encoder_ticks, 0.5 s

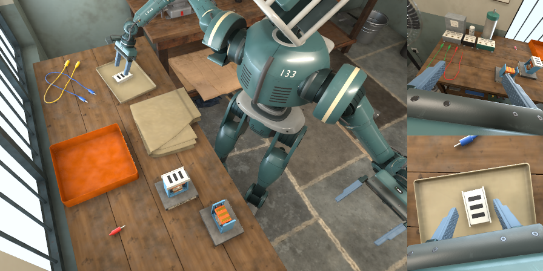R joints 67 122 -107 92 -57 31 -40, 182 -681 65, 42 -10 -90, -19 -98 2, 68. L joints -13 47 62 132 -90 86 -13, 355 406 327, 81 -33 -48, -40 -92 -5, 110. Torso joints 441. Base. Camera 773 222 964, -48 -33 -82, -61 79 4
2810,3438,825,3098,1395,2399,1593,68,1898,2584,2751,3550,1025,3030,1902,110,441,0,0,2048

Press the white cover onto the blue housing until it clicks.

2883,3384,721,3039,1431,2378,1542,68,1900,2587,2752,3549,1027,3031,1904,110,439,0,0,2048
